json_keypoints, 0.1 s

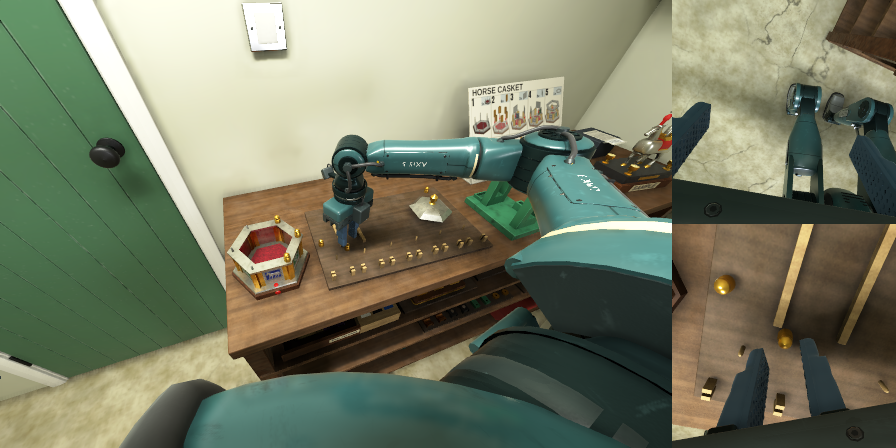R 439 -263 58, 0 0 -100, 29 -96 0, 26. L 304 263 233, 1 0 -100, 0 -100 0, 110. Base. Head -29 43. Camera 101 -41 481, 63 -36 -69, -49 -87 0
{"right": {"points": [439.8, -262.7, 177.8, 432.8, -240.9, 57.8, 446.1, -285.2, 57.9]}, "left": {"points": [303.2, 262.1, 353.3, 304.1, 197.6, 233.0, 304.0, 327.6, 233.5]}, "base": [0.0, 0.0, 0.000], "head": [-0.514, 0.758]}

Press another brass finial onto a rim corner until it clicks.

{"right": {"points": [439.3, -262.4, 177.8, 432.7, -240.9, 57.7, 446.1, -285.2, 58.0]}, "left": {"points": [303.0, 262.0, 353.0, 303.9, 197.6, 232.7, 303.8, 327.6, 233.3]}, "base": [-0.2, -0.2, 0.000]}
